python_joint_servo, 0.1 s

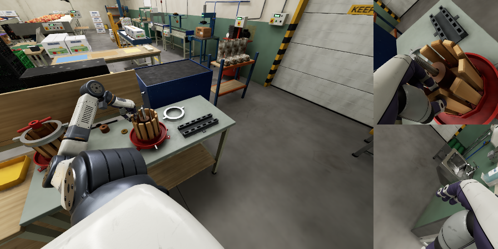R joints 112 67 -60 90 -96 106 -159, 491 -426 548, 0 0 -100, 100 0 0, 96, tips 15 -12 123, 21 106 124, 4 106 125, -13 107 122, -28 104 102. L joints -36 45 77 93 83 -93 -48, 232 671 190, 2 -1 -100, -99 16 -2, 1, tips 16 -35 124, 16 -57 125, 7 -45 63, -10 -43 56, -22 -42 51. Torso joints 731. Head 50 43. Camera 104 63 649, 48 56 -68, 76 -65 0
right.servo_j([1.957, 1.173, -1.048, 1.577, -1.673, 1.852, -2.778])
right.gripper.move(0.096)
right.move_thumb(0.015, -0.012, 0.123)
right.move_index(0.021, 0.106, 0.124)
right.move_middle(0.004, 0.106, 0.125)
right.move_ring(-0.013, 0.107, 0.122)
right.move_little(-0.028, 0.104, 0.102)
left.servo_j([-0.624, 0.791, 1.349, 1.617, 1.448, -1.630, -0.830])
left.gripper.move(0.001)
left.move_thumb(0.016, -0.035, 0.124)
left.move_index(0.016, -0.057, 0.125)
left.move_middle(0.007, -0.045, 0.063)
left.move_ring(-0.010, -0.043, 0.056)
left.move_little(-0.022, -0.042, 0.051)
torso.move(0.731)
head.move(0.865, 0.742)

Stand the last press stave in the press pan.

left.servo_j([-0.619, 0.775, 1.346, 1.613, 1.447, -1.618, -0.851])
left.gripper.move(0.000)
left.move_thumb(0.018, -0.051, 0.119)
left.move_index(0.018, -0.042, 0.120)
left.move_ring(-0.010, -0.042, 0.056)
left.move_little(-0.021, -0.042, 0.051)
head.move(0.863, 0.742)
